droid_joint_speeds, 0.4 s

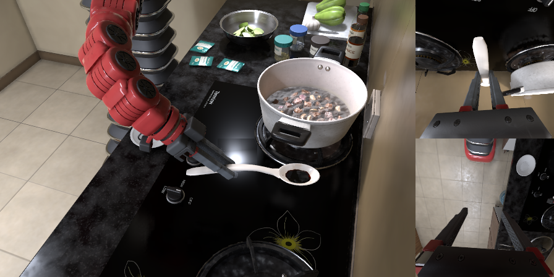R joints 7 37 -23 4 17 -40 46, 601 117 380, 0 0 -100, 0 100 0, 80. L joints 47 21 -14 5 -57 -27 88, 566 625 119, -17 69 -71, -97 -24 0, 18. Torso joints 875. Camera 1010 768 665, -66 -27 -70, -34 94 -4

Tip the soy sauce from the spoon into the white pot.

[0.01, 0.00, -0.01, 0.00, 0.00, 0.00, 0.01, 0.00, 0.26, 0.03, -0.23, 0.07, -0.08, -0.12, -0.30, 1.00, 0.002]
